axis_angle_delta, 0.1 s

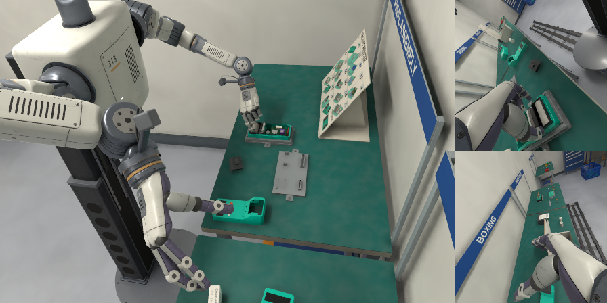R 491 -461 503, 83 4 -56, -11 -97 -23, 96, tips 15 -12 123, 21 106 124, 4 106 125, -13 107 122, -28 104 102. L 387 370 65, 34 1 -94, -1 100 1, 43, tips 15 -7 124, 15 -86 125, 6 -43 74, -10 -39 65, -21 -39 59. Camera 618 -739 961, -23 70 -68, 97 22 -9

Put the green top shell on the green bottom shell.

right position: 0.0 0.0 0.0
left position: 0.2 -2.8 2.2; rotation: 0.85 0.50 0.16 2.7; gripper: 5.2; thumb: 0.0 1.0 0.0; index: 0.0 -0.9 0.0; middle: 0.0 0.0 0.0; ring: 0.0 -0.1 0.1; little: 0.0 0.0 0.0
